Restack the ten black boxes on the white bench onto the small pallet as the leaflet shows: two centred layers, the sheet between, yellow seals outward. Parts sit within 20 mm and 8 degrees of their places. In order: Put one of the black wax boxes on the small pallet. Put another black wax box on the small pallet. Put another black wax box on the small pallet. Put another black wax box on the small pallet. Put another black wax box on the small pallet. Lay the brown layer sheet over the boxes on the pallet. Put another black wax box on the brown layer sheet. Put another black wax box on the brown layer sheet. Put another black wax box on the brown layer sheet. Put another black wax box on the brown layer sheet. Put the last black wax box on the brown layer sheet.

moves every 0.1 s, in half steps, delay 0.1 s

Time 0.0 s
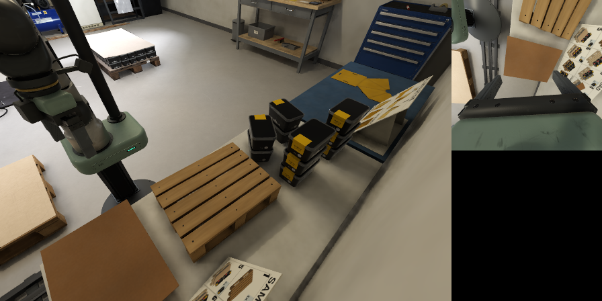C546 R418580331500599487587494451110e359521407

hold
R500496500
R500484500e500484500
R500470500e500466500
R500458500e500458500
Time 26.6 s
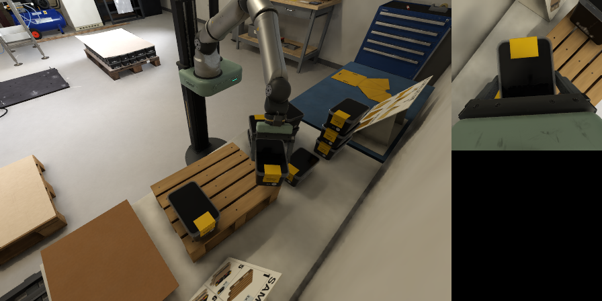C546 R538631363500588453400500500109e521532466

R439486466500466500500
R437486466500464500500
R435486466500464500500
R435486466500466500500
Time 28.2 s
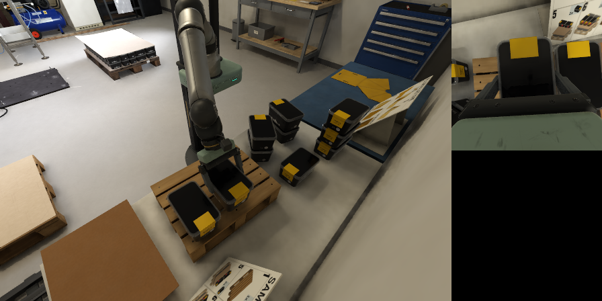C546 R504634345528588463421500439109e474541446

R500526502
R500536502
R500536502
R500528502
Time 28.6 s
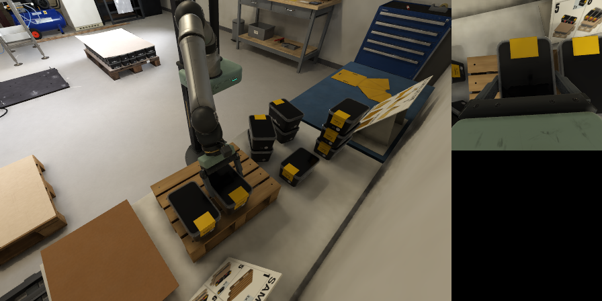C546 R505642345528588463421500439109e473545444

R498516500
R498504500
R500498502
hold
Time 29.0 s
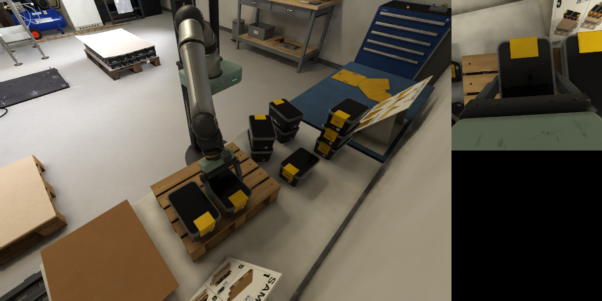C546 R504645345529588462421500439109e473547443

hold
R500502502500500500510
hold
hold
R500502500
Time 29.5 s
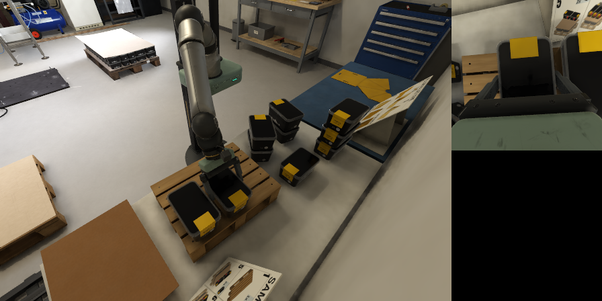C546 R504645345529588462420500439110e473547443

hold
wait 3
R500486500
R500470500
R500454500
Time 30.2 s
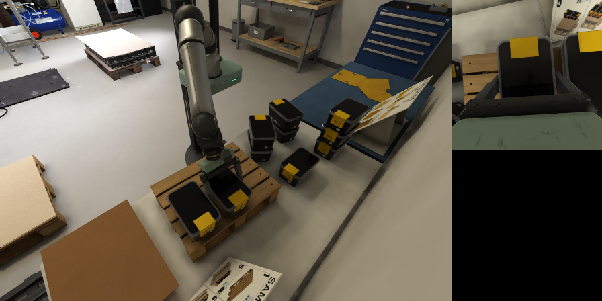C546 R504643345528588462420500439110e473545444

R504444502502502500500
R517440512502510500500
R536444523504520498500
R551462533504528498500
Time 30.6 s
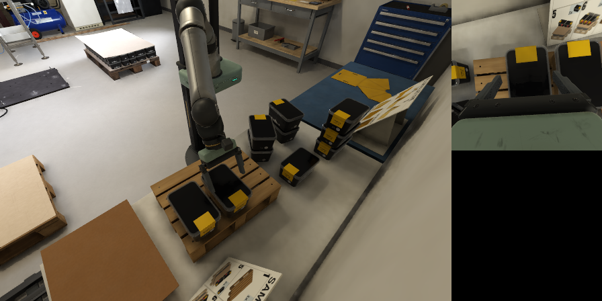C546 R507631347527588462417501444110e478536449

R559482539504534498500
R565494542506536497500
R565500542506536497500
R565504542504534496500
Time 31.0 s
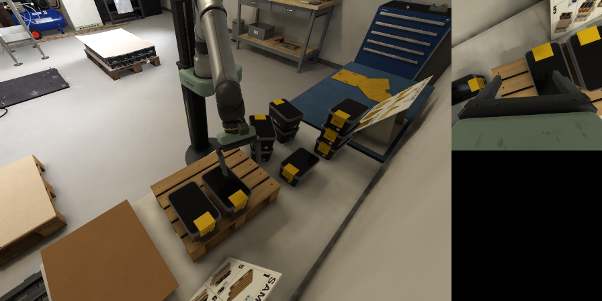C546 R520627355519590459406505467110e494529457

R565504542504534496500
R563506542504536496500
R565510542505536494500
R565512542503534494500
